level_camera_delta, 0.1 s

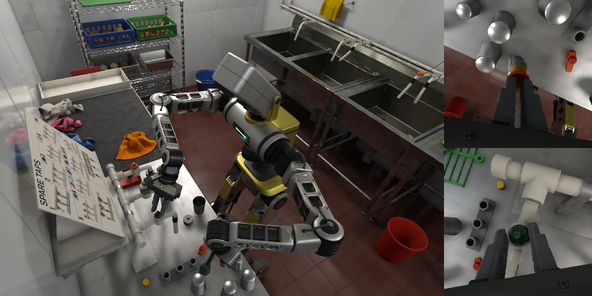R -172 858 574, -24 86 -44, -87 0 49, 26. L 66 872 414, 15 98 14, -71 1 70, 8. Base. Camera 1095, 5 68 73, 100 -7 0

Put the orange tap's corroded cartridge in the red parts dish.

R500500500 L500500500500500500492
